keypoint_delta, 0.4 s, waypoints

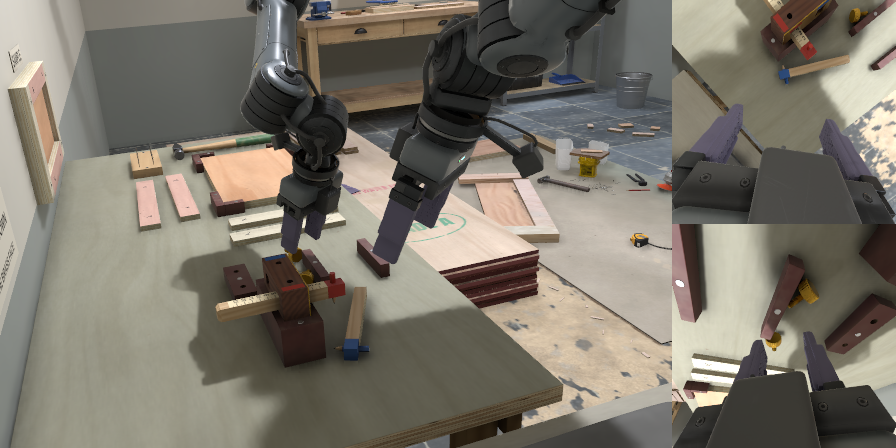R -81 416 952, -23 93 27, -64 6 -76, 46. L 64 292 669, -31 93 18, 50 0 86, 94. Base. Camera 482, -2 38 92, 100 6 0

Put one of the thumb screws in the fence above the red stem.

R499513526499498504483490519 L499500499501499502502502502 B500500500
